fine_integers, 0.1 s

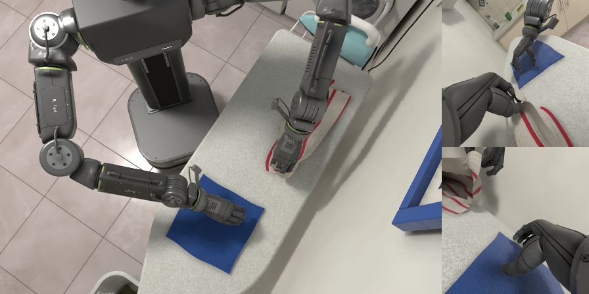R 598 98 919, 16 39 -91, 64 66 39, 53, tips 13 6 104, 17 72 105, 4 72 105, -11 72 102, -23 74 92. L 510 258 1010, 0 0 -100, -74 67 0, 0, tips 14 -32 105, 17 -45 103, 4 -37 97, -11 -65 102, -23 -67 92. Camera 693 37 2003, -25 8 -96, 31 95 -1
59765,9846,91924,11045,28544,6739,5326,1255,614,10449,1724,7191,10549,352,7208,10476,-1067,7190,10199,-2280,7384,9166,51008,25840,100967,-12810,28682,12,0,1411,-3187,10462,1714,-4459,10277,383,-3729,9747,-1067,-6506,10222,-2329,-6704,9161

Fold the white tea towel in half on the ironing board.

59780,9836,91913,11047,28546,6741,5302,1209,627,10478,1741,7145,10553,357,7140,10480,-1065,7207,10200,-2287,7297,9166,51840,26449,101773,-12789,28635,-87,0,1550,-4112,10155,1747,-3608,9855,450,-3721,9744,-1063,-6522,10171,-2321,-6709,9158
